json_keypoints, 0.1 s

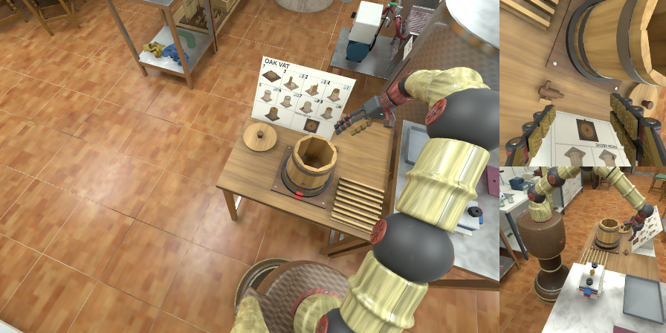R 711 178 979, -22 36 -90, -55 72 42, 77. Base. Camera 34 226 1763, 37 23 -90, 53 -85 0
{"arm": {"points": [737.5, 134.5, 1087.6, 737.5, 143.3, 958.5, 683.7, 212.8, 999.7]}, "base": [0.0, 0.0, 0.000]}

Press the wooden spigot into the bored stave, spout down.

{"arm": {"points": [741.4, 127.5, 1067.5, 748.4, 147.6, 939.8, 683.4, 205.8, 982.3]}, "base": [0.1, 0.0, 0.000]}
